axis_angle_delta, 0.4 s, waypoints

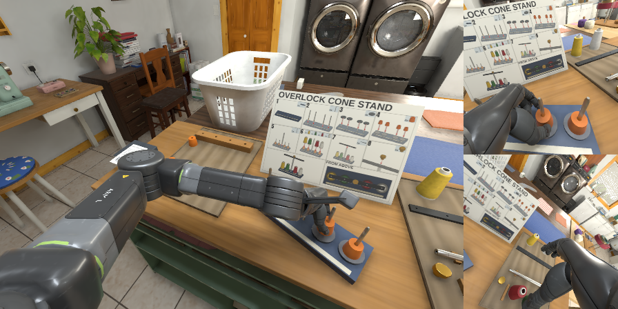R 469 -315 1115, 0 0 -100, 100 0 0, 96, tips 15 -12 123, 21 106 124, 4 106 125, -13 107 122, -28 104 102. L 470 -42 874, 0 -47 -88, -100 0 0, 17, tips 15 -24 124, 15 -68 125, 7 -45 63, -10 -43 56, -22 -42 51. Base. Head 25 35. Camera 118 36 1338, 69 35 -63, 43 -90 -4

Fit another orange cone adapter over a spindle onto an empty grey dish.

right position: 0.0 0.0 0.0
left position: -0.1 0.0 -1.5; rotation: -0.73 -0.53 0.43 0.1; gripper: 0.3; thumb: 0.0 -0.1 0.0; index: 0.0 0.0 0.1; middle: 0.0 0.0 0.0; ring: 0.0 0.1 0.1; little: 0.0 0.0 0.0
